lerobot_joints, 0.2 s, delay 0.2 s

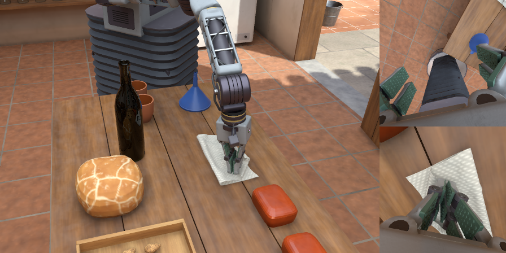R joints 99 -1 122 58 -110 -65 32, 684 -552 20, 11 0 -99, -99 -10 -11, 4. L joints 123 8 -94 77 -58 98 -109, 500 -89 378, 0 0 -100, 0 -100 0, 112. Torso joints 255. Camera 962 -1334 703, -39 73 -56, 88 48 1
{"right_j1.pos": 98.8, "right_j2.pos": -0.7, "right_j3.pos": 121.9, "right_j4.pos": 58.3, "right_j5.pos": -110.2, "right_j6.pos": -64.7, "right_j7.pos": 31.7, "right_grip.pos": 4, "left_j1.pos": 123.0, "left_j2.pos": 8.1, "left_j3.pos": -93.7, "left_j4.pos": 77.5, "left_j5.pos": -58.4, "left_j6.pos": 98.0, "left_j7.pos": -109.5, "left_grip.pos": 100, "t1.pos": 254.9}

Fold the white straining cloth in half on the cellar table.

{"right_j1.pos": 101.3, "right_j2.pos": -2.2, "right_j3.pos": 121.4, "right_j4.pos": 60.1, "right_j5.pos": -114.2, "right_j6.pos": -67.9, "right_j7.pos": 33.2, "right_grip.pos": 27, "left_j1.pos": 123.1, "left_j2.pos": 8.1, "left_j3.pos": -93.6, "left_j4.pos": 77.3, "left_j5.pos": -58.3, "left_j6.pos": 98.1, "left_j7.pos": -109.5, "left_grip.pos": 100, "t1.pos": 253.0}
